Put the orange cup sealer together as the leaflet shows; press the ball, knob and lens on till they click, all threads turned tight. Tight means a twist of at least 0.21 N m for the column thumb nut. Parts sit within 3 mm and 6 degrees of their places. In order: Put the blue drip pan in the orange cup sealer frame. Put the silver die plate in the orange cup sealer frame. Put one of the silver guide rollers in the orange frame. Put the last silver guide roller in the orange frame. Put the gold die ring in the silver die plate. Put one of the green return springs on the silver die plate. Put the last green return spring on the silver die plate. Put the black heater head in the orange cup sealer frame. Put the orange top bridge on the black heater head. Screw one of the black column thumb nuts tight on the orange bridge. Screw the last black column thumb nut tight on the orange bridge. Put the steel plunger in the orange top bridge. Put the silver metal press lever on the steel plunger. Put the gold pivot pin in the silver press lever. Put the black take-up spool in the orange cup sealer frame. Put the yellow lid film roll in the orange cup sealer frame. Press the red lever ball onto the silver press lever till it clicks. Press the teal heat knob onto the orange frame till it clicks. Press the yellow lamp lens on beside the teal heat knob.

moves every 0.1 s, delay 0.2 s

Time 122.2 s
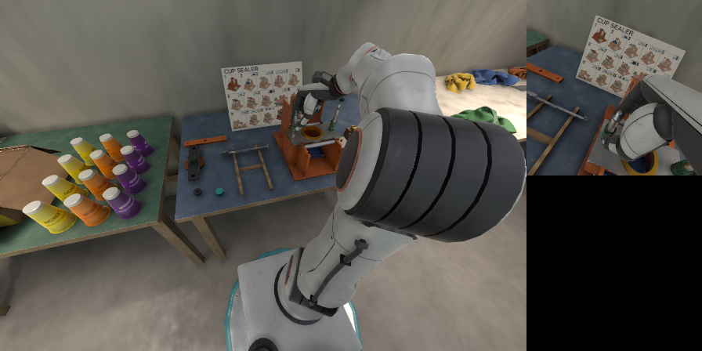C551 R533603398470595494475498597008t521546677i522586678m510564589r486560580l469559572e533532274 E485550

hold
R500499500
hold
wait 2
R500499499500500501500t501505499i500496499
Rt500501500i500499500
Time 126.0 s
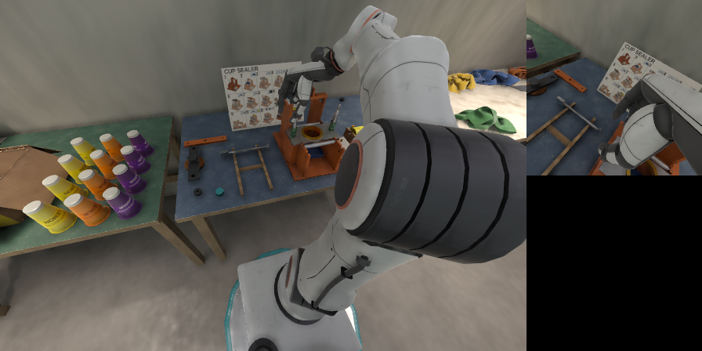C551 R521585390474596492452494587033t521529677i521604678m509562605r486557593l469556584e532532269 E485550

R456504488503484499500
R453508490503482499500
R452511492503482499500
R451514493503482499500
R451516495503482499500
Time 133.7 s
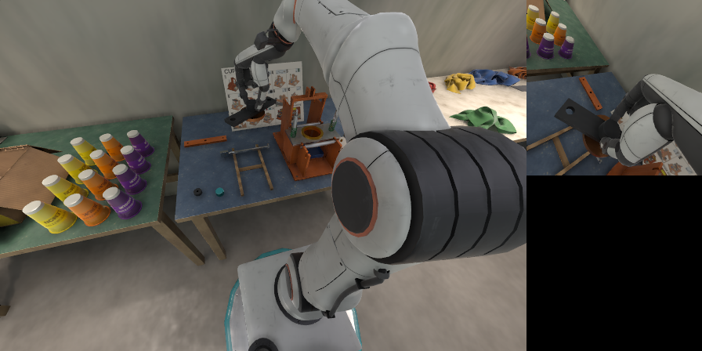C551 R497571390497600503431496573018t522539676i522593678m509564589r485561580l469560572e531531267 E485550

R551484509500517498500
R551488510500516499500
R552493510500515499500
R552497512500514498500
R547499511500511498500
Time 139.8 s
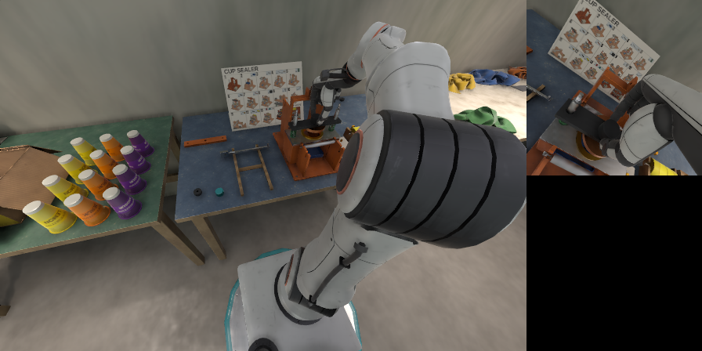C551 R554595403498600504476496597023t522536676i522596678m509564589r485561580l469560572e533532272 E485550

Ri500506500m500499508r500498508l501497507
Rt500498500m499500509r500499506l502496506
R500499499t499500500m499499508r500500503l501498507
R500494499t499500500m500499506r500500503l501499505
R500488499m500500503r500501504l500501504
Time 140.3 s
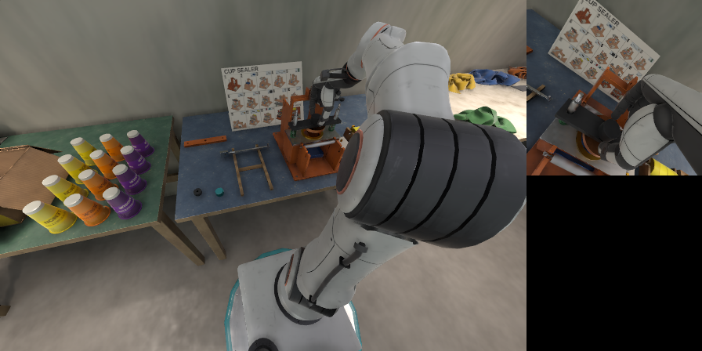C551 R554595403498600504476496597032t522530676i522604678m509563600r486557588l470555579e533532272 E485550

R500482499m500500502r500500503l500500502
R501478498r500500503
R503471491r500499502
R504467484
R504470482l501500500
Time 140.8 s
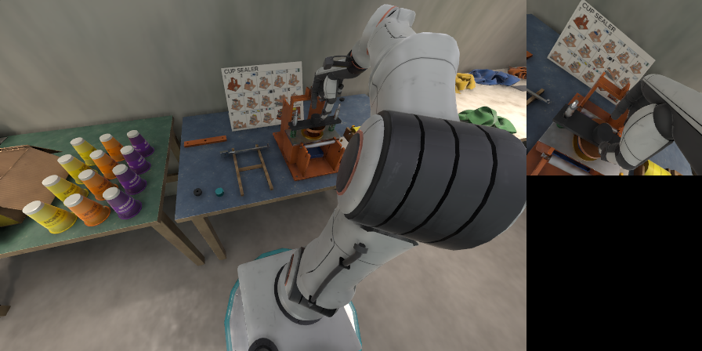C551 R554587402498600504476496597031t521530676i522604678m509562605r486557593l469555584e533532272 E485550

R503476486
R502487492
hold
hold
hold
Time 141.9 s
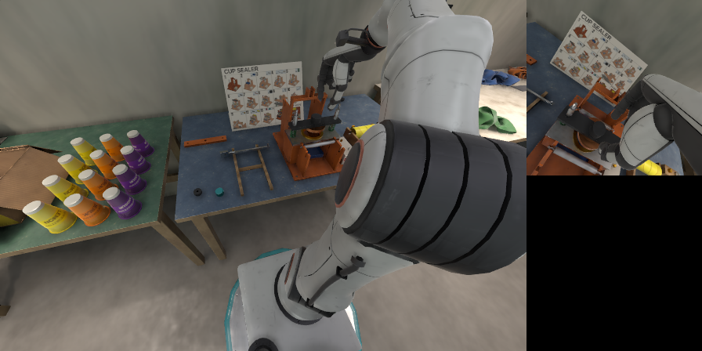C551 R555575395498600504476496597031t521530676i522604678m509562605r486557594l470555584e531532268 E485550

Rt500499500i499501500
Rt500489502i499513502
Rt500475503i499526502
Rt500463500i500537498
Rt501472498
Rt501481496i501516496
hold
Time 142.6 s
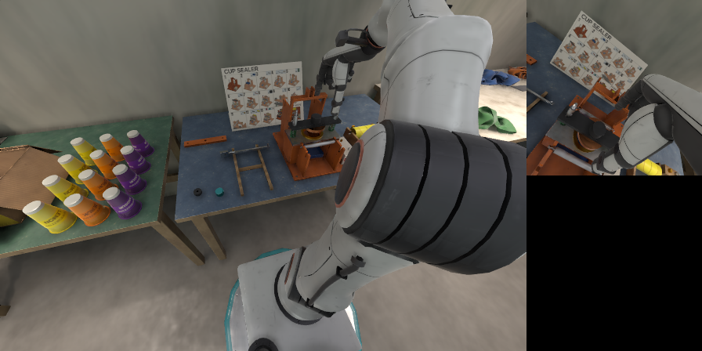C551 R555575395498600504476496597083t521496678i521639679m509562605r486557594l470555584e531532268 E485550

hold
hold
R488501493500500497500t500506502i500495502
R475503487501500495500t500512501i500489502
R460506484501500494500i500489502
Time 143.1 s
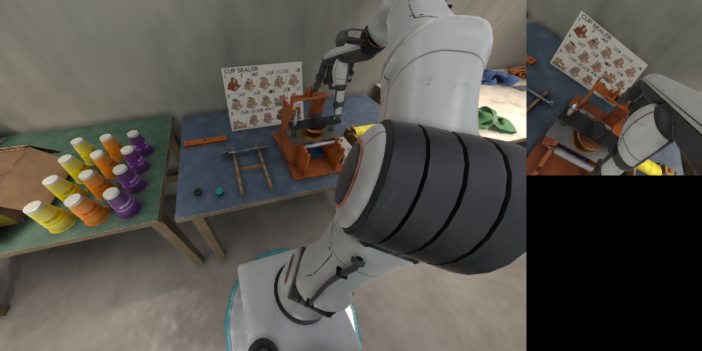C551 R554575394500600503476497597098t522486676i522648676m509562605r486557594l470555584e530532266 E485550

R452510485501500494500t499511500i499492500
R447513489501500494500t499511500i499497498
R447515494501500495500t500513500i500498498
R447518499501500496500t500511500i500495499
R448519502501499496500t500511500i500491500
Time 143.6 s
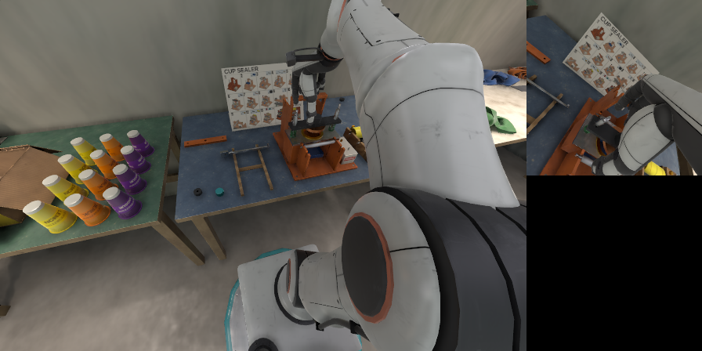C551 R532580389510599505476497597070t521504677i521630679m509562605r486557594l470555584e529533254 E485550

R449519504501499497500t500510500i500491500
R450520506501500497500t500509496i500491500
R450521508501500497500t500508491i500490498
R450522510501499497500t501509483i500490493
R451522512501499498500t500506488i501489484
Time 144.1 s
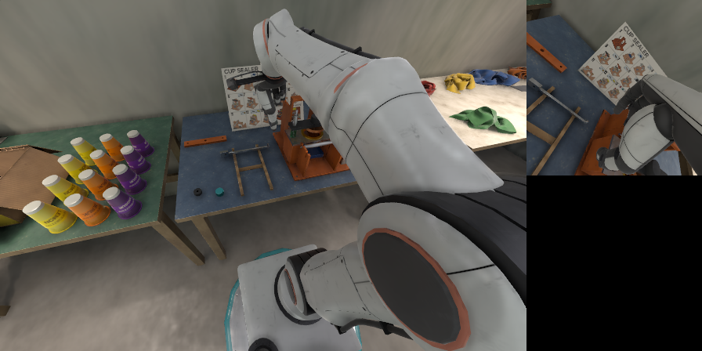C551 R504591391519598506476498597047t521522674i521618678m509562605r486557594l470555584e534532255 E485550

R452522513501500498500t501504491i502489481
R452522514501500497500t499504494i501496490
R452522515501500497500t501503495i501498495
R453522516501499497500
R454523516501499497500t503500499
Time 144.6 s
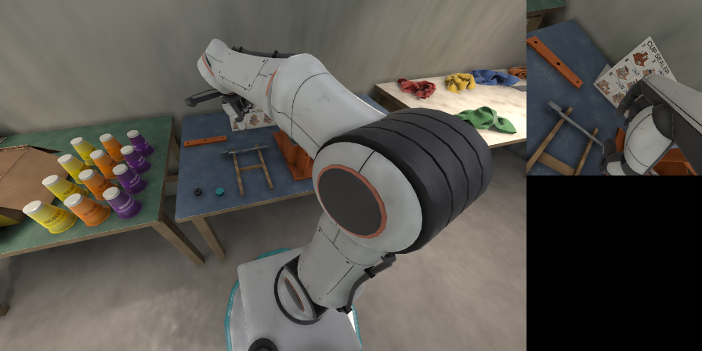C551 R474604399527596507476499597028t522532656i523602658m509562605r486557594l470555584e526532276 E485550

R455523518501500497500t501500500
R456522519502500497500
R456522519502499497500
R457522519502499497500
R459521520502500497500
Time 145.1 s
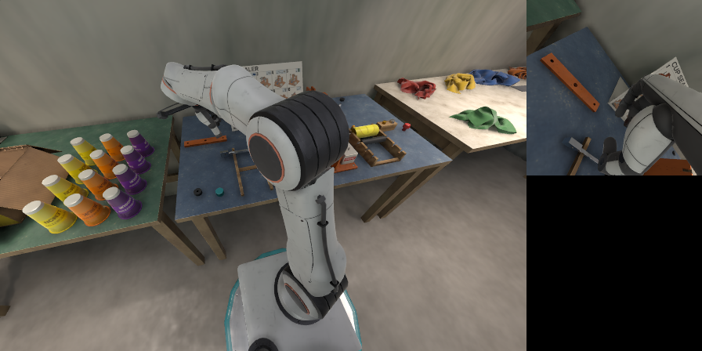C551 R452616407533594508476500597027t524533655i523600657m509562605r486557594l470555584e512537291 E485550

R464518518501500497500
R470515515501500497500
R473513514502499497500
R478511512502499498500
R482509510501500498500
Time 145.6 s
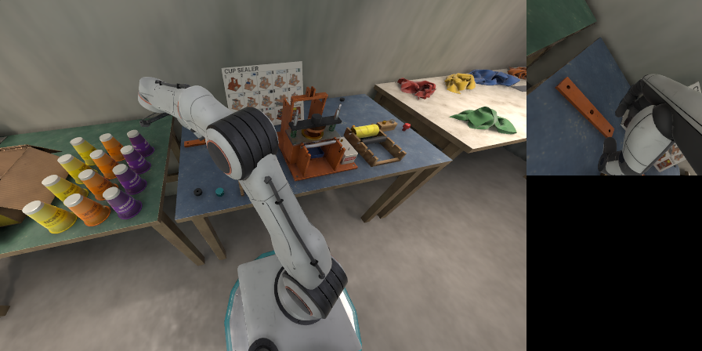C551 R431626417540591509476501597027t524533655i523600657m509562605r486557594l470555584e493551307 E485550

R484508509501500497500
R486509508501500497500
R495512505501499498500
R505514503
R509514502
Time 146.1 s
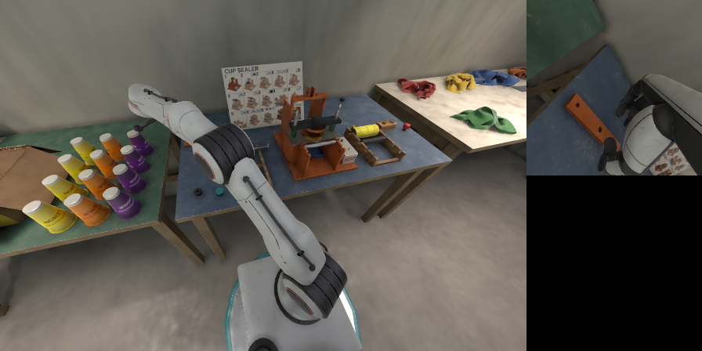C551 R422632422545589510476501597027t524533655i523601657m509562605r486557594l470555584e482563314 E485550

R508511502
R505506501
hold
R501499499
hold
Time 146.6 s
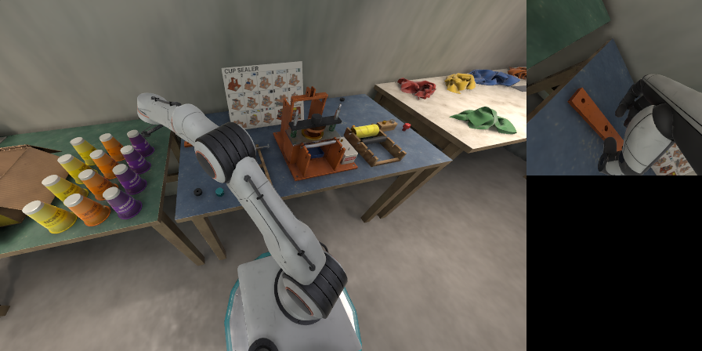C551 R425638423545588511475501597027t524533655i523601657m509562605r486557594l470555584e483563315 E485550

hold
R503504502
R505509504501501500500
R506514505
R506515505
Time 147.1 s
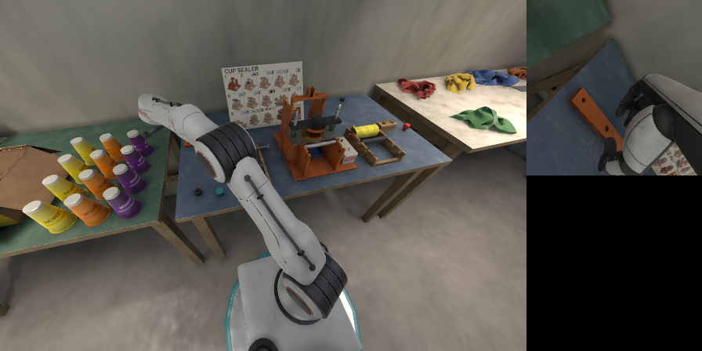C551 R425640424545588511475500597027t524533655i523600657m509562605r486557594l470555584e483563315 E485550

R507514504
R506511502
R504507501
R503505501
R503503500
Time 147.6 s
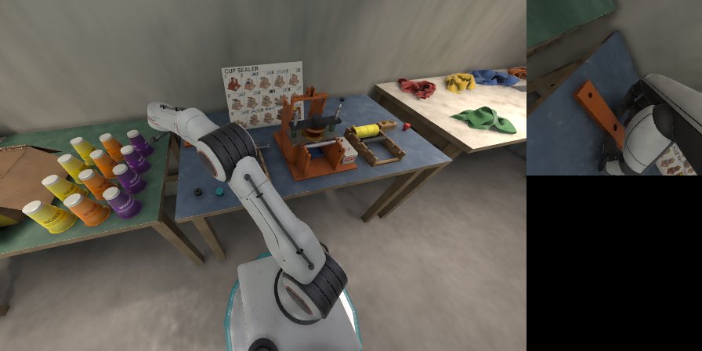C551 R428647426546588511476500597027t524533655i523600657m509562605r486557594l470555584e483565317 E485550

hold
hold
R502502500t501507500i501496500
R502500500
Ri501496500
R502499499t500498500i500496500
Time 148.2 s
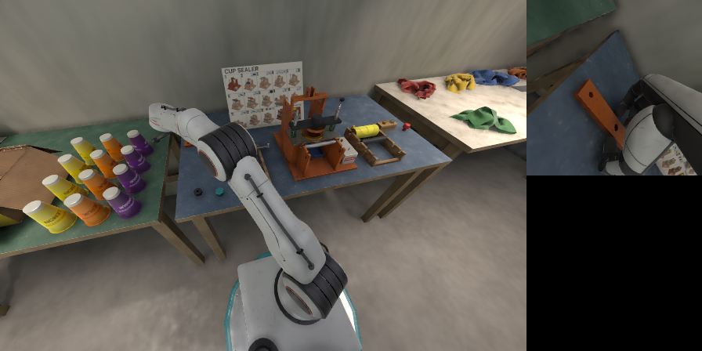C551 R428648427545588512476499597025t523534654i524599656m509562605r486557594l470555584e483565317 E485550

Ri500496501
Ri500496500
R501498499i501496500
Rt500504499i500498499
Rt501508498i501495498m500500496r500501497l500501497
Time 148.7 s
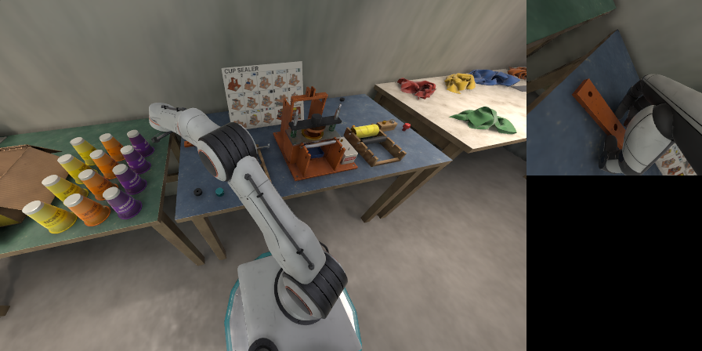C551 R429647427545588512476500597020t524536654i524593656m509562605r486557594l470555584e483565317 E485550

Rt501512497i501492496m500500495r500500496l501500496
Rt500508498i501493497m500500495r500500496l501501496
Rt500509498i501492497m500500495r500500496l501501496
Rt501509498i502491497m500500496r500500496
Rm500500496r500501496l500501497
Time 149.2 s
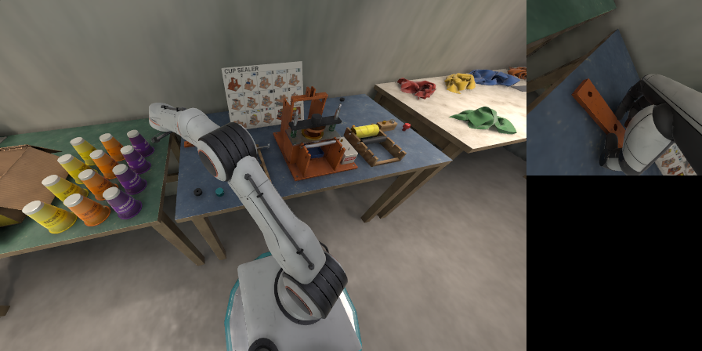C551 R429647427546588511476500597016t524540654i525592655m509562600r486557590l470556581e483565317 E485550

Rm500500496r500501496l500501497
Rm500500496r500501496l500501497
Rm500500496r499501496l500501497
hold
Rm500502498r499502498l500501498
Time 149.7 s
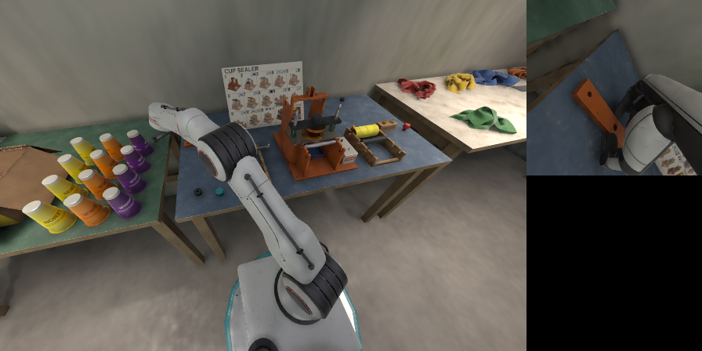C551 R429647427546588511476500597015t524540654i525592656m509562593r486558583l470558575e483565317 E485550

hold
hold
R501496500m500501499r500502499
R501492499
R501485499
R502481499t501510496i501490496
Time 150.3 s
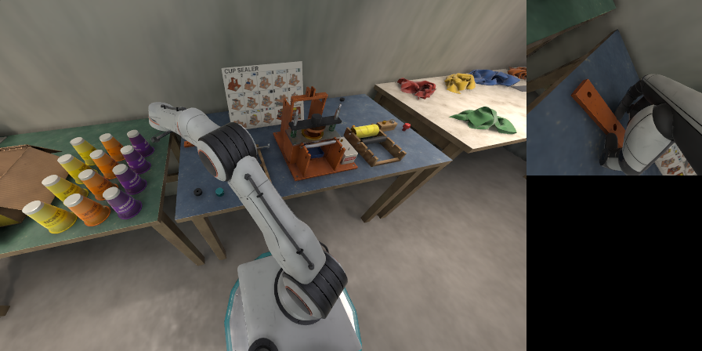C551 R429646427546588511476500597016t524540655i525591656m509564589r486561580l469559572e483564316 E485550

R505480500t501511495
R509481499t501513495i501489496
R513481498
R517480497
R521477496
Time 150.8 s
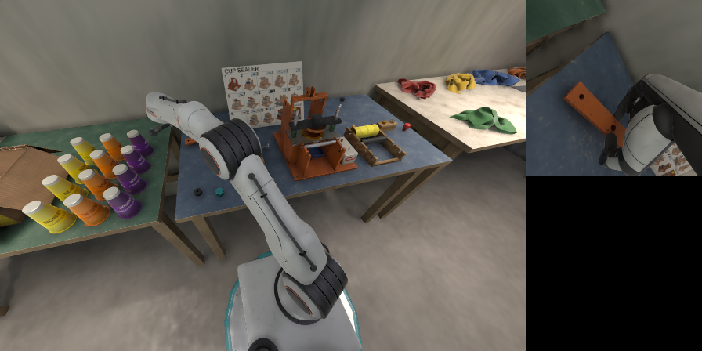C551 R431638426545588512476500597016t525540655i525590656m509564589r486561579l469559572e485562315 E485550

R524472494
R529468492
R533464491
R536462490
R536462488
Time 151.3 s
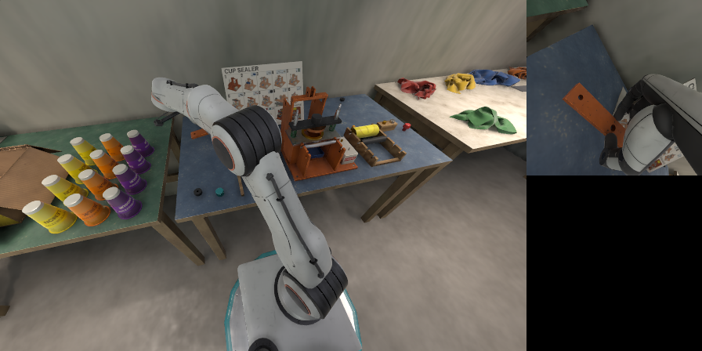C551 R446622423545588512476499597016t525540655i525590656m509564589r486561579l469559572e497549307 E485550

R538461487
R538461486
R539463485
R539465484
R541466483
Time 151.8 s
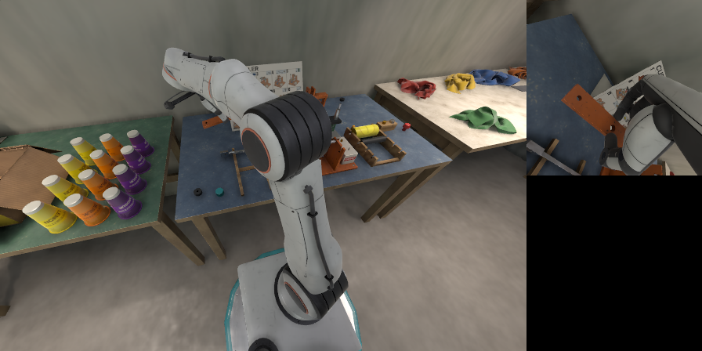C551 R464604417545588512476499597016t525540655i525590656m509564589r486561579l469559572e509540297 E485550

R542467483
R542470483
R544472483
R547475484
R547479485t500506499i501494499
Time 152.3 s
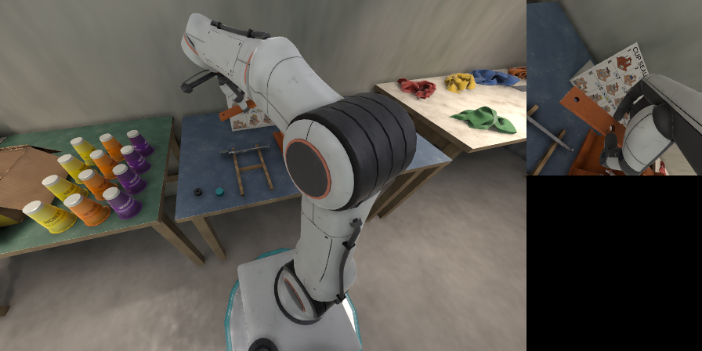C551 R486587408545588513476499597012t525542654i525588656m509564589r486561579l469559572e522533282 E485550

R549483487t500504500
R541488491t499495504i499502505m500497517r500496514l501496513
R520494496t499499503i499501504
R504499499499500499500t499502503i500499503l501498509
R499500500t500505501i501495500m500501503
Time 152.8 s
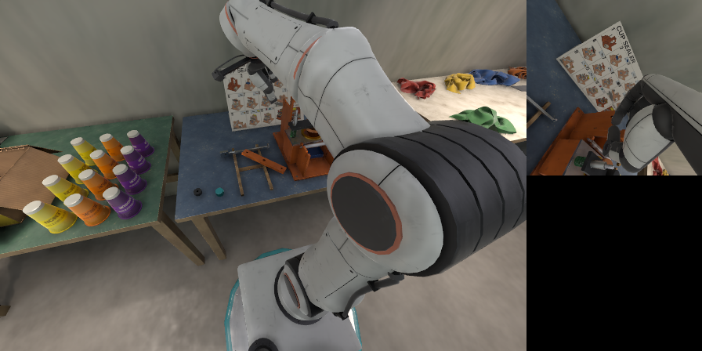C551 R510578402545589512476499597000t525551654i526580656m509561603r486557591l469555583e531532267 E485550

Rt500505500i500495500r500500501
R501499499500500500500t500505500i500496500
Rt500500499i500499500
Rt501504498i501494497m500500498r500500498l500500499
R500500500t501502499i501496498m500499495r500500496l501500496
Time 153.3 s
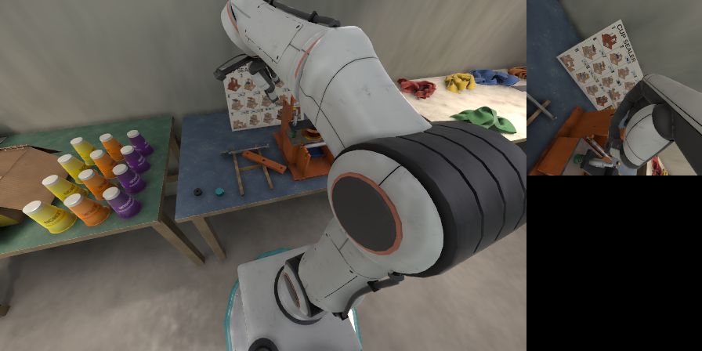C551 R510578402545588512475500597000t524557655i526576658m509561605r486557594l470555585e531531268 E485550

Rt500503499i500496498r500500496
Rt500502499i500498499m500500495r500500496l501501496
Rr500501496l500501497
Rm500501497
Rt500501499r500501498l500501499
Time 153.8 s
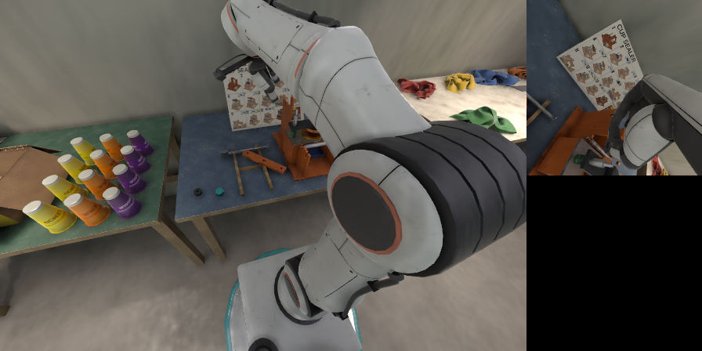C551 R510578402545588512475500597000t524557654i526574657m509561599r486557588l470556580e531531268 E485550

hold
Ri500499499
hold
hold
hold
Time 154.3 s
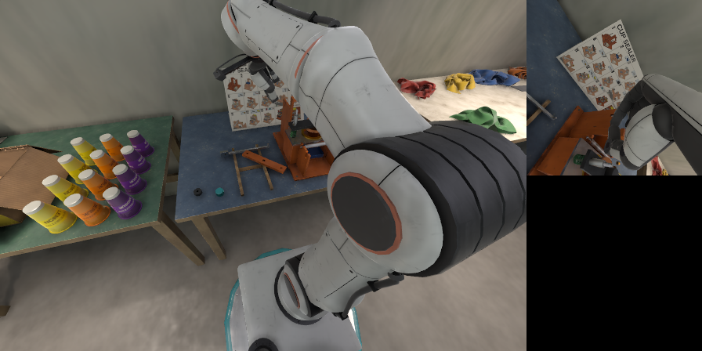C551 R510578402545588512475500597000t524557654i526574657m509562597r486558586l470557578e531531268 E485550

hold
hold
hold
hold
R499506498500504500500t500501500
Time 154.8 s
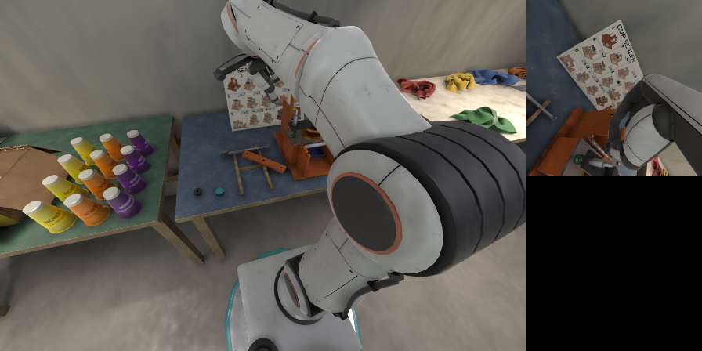C551 R510578402545588512475500597000t524557654i526575657m509562597r486558586l470557578e531531268 E485550

R497513496500509500500t500493501i499508500m500500502r500500502l501499502
R493523495500513500500t499482501i498517500m500499505r500499506l501498504
R491531493500515500500t499479500i497523500m500498506r500499507l501498504
R490537492500516499500t499484500i498518500m499499505r500499504l500499503
R489537492500517499500t500492500m499501504r500500502l500500502
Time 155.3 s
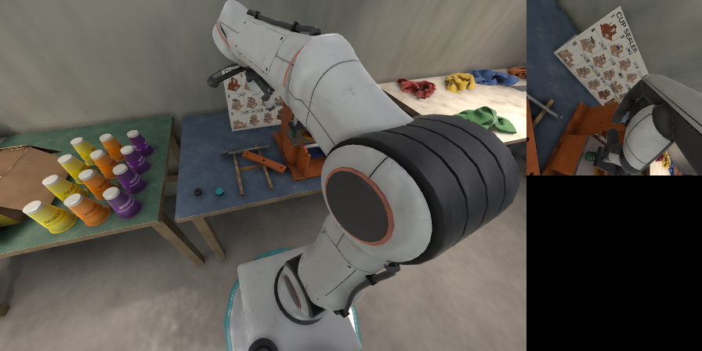C551 R507588399546589503493500600014t523540655i524592657m509561602r486557592l470555582e529532271 E485550

R488540492500517499500l500500502
R488541491499516500500i500499500m500501501
R488544489499516500500i500499500
R488543489500516500500
R489543489500517499500
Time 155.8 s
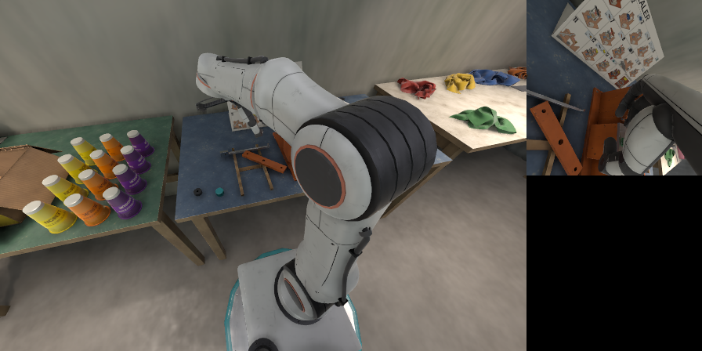C551 R501607394545589490522500598027t523532655i523600656m509562606r486557593l470555584e524533279 E485550

R491541489499516499500
R496535491499513500500
R502528493499509501500
R506521494
R507515495
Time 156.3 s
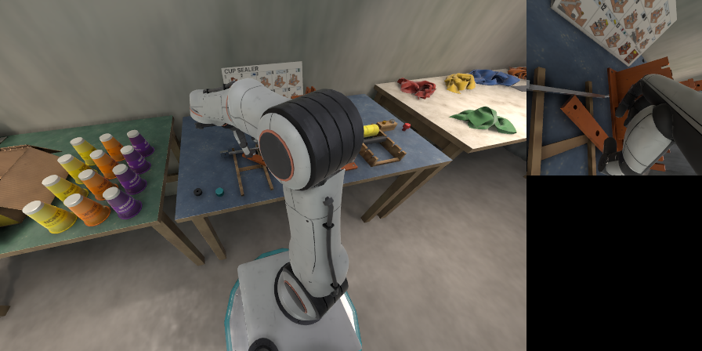C551 R496629388541588478548499588027t524532655i523600656m509562606r486557594l470555585e515536291 E485550

R505507497500500500500
hold
R501499499
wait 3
R503505500
R505511500
